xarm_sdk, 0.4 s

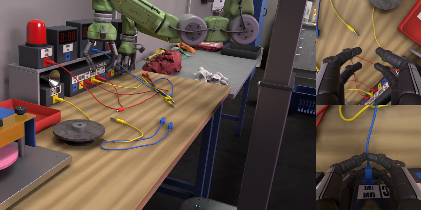R 597 -122 41, 4 2 -100, 0 100 2, 0, tips 19 -7 144, 18 4 143, -18 12 146, -18 -13 146. L 436 399 181, 1 0 -100, 87 50 1, 27, tips 19 22 147, 18 -21 146, -18 -21 146, -18 21 146. Base. Camera -148 1423 461, 32 -89 -32, -93 -37 9
right.set_servo_cartesian([597.3, -121.9, 41.0, 179.1, 2.4, 179.9])
right.set_gripper_position(0)
right.move_thumb(18.7, -7.3, 144.3)
right.move_index(18.4, 4.1, 143.1)
right.move_middle(-18.4, 12.4, 145.6)
right.move_ring(-18.4, -12.8, 145.6)
left.set_servo_cartesian([436.1, 399.0, 181.0, 179.6, 0.2, 119.9])
left.set_gripper_position(182)
left.move_thumb(18.8, 21.7, 146.6)
left.move_index(18.4, -21.3, 146.5)
left.move_middle(-18.4, -21.2, 146.3)
left.move_ring(-18.4, 21.3, 146.4)
base.move(0.0, 0.0, 0.0)

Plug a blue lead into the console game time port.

right.set_servo_cartesian([609.2, -122.4, 44.4, 179.1, 3.0, 180.1])
right.move_thumb(18.3, 14.3, 131.5)
right.move_index(18.4, -24.8, 122.9)
right.move_middle(-18.4, -25.7, 121.2)
right.move_ring(-18.4, 25.7, 121.1)
left.set_servo_cartesian([437.3, 398.9, 180.3, 179.8, 0.1, 119.9])
left.set_gripper_position(184)
left.move_thumb(18.8, 21.8, 146.3)
left.move_index(18.4, -22.0, 146.8)
left.move_middle(-18.4, -21.4, 146.4)
left.move_ring(-18.4, 21.5, 146.4)
base.move(0.1, 0.0, 0.0)
